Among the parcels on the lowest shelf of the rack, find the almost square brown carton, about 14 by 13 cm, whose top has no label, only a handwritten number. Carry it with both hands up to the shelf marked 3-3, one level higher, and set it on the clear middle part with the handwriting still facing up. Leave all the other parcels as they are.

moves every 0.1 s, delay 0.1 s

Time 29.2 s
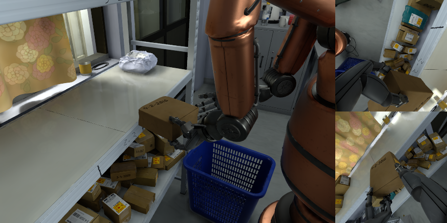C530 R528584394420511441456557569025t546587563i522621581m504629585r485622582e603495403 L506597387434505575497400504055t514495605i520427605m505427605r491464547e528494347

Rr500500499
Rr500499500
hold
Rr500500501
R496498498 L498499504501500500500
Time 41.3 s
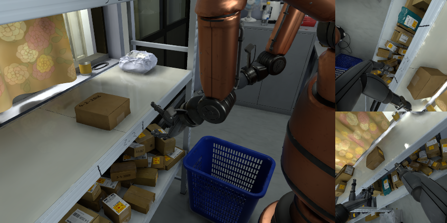C530 R540582418439512422438554557025t546587563i522621581m504629585r485622582e612494440 L493592393426505567496400504078t512506605i520415605m505416606r491467555e528489354

done
